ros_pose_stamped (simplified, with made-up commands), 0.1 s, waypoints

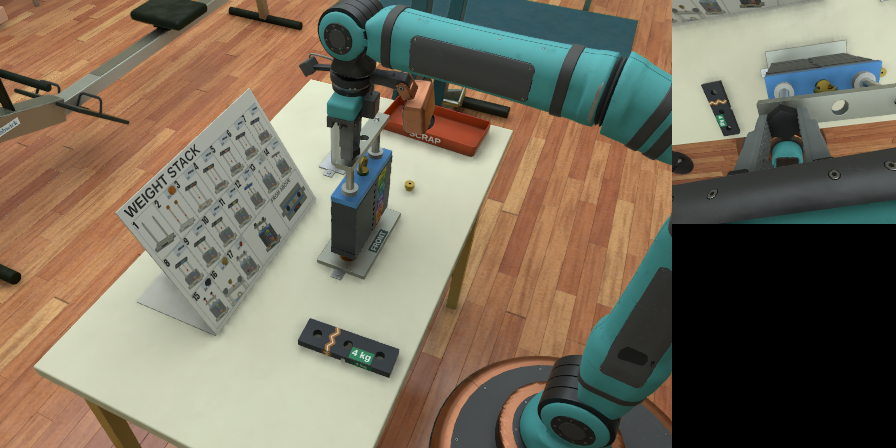R 473 329 296, 0 0 -100, 76 -65 0, 29. Base. Camera -282 629 914, 67 -24 -71, -34 -94 0
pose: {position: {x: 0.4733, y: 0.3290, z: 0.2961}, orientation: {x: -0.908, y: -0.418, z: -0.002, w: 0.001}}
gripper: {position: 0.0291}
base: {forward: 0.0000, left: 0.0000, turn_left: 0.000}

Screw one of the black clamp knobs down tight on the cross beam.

pose: {position: {x: 0.4733, y: 0.3280, z: 0.2972}, orientation: {x: -0.908, y: -0.418, z: -0.002, w: 0.000}}
gripper: {position: 0.0441}
base: {forward: 0.0006, left: 0.0000, turn_left: 0.000}
